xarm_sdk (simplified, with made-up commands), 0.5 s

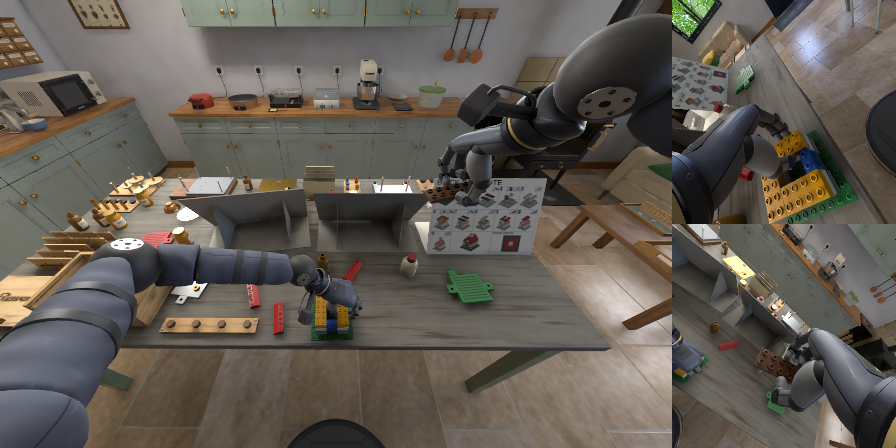R 458 -205 480, -1 0 -100, 99 14 -1, 16, tips 17 25 107, 18 67 108, 6 45 62, -10 43 56, -22 42 51. L 431 -21 75, 0 0 -100, -1 100 0, 25, tips 14 -26 124, 23 -66 125, 6 -66 125, -10 -43 56, -22 -41 51. Base. Head 0 43. Camera 133 0 711, 73 0 -68, 0 -100 0
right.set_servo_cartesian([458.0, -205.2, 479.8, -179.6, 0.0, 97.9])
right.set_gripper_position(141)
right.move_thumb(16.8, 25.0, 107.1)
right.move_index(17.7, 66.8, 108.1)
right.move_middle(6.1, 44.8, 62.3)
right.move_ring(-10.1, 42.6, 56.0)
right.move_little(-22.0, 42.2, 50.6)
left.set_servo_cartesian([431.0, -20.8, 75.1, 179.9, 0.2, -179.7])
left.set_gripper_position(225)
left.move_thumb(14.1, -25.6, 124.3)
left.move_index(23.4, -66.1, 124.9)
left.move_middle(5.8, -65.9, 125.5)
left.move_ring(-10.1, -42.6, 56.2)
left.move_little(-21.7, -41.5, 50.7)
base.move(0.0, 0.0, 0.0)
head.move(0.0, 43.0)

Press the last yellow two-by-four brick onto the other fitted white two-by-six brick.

right.set_servo_cartesian([458.4, -205.2, 479.9, -179.6, 0.0, 97.9])
right.set_gripper_position(8)
right.move_thumb(16.7, 33.3, 103.7)
right.move_index(19.2, 56.7, 103.7)
right.move_middle(6.1, 44.9, 62.3)
right.move_ring(-10.4, 42.1, 55.7)
right.move_little(-21.6, 42.2, 50.4)
left.set_servo_cartesian([431.0, -21.1, 60.9, 179.9, 0.1, -179.7])
left.set_gripper_position(92)
left.move_thumb(17.5, -59.5, 111.4)
left.move_index(22.0, -49.6, 119.6)
left.move_middle(5.4, -50.7, 119.2)
left.move_ring(-10.3, -42.9, 56.1)
left.move_little(-21.0, -40.7, 51.1)
head.move(0.1, 43.0)
